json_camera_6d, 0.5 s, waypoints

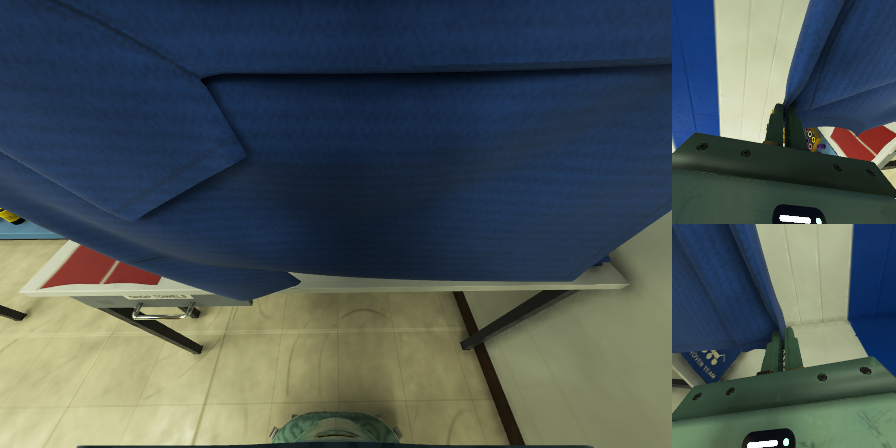R 311 -143 58, -1 -57 82, -1 -82 -57, 4. L -313 -141 58, 0 -57 82, 1 82 57, 5. Base. Head 0 49. Camera 1301, 0 -66 -75
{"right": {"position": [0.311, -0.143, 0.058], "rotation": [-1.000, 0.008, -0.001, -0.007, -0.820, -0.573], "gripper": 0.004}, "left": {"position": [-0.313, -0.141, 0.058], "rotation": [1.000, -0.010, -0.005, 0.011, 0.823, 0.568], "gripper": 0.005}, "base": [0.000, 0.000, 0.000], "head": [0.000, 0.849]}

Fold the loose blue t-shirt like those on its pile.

{"right": {"position": [0.311, -0.128, 0.078], "rotation": [-1.000, 0.009, -0.002, -0.007, -0.897, -0.442], "gripper": 0.002}, "left": {"position": [-0.313, -0.126, 0.076], "rotation": [1.000, -0.017, 0.002, 0.014, 0.898, 0.439], "gripper": 0.003}, "base": [0.000, 0.000, 0.000], "head": [-0.002, 0.849]}
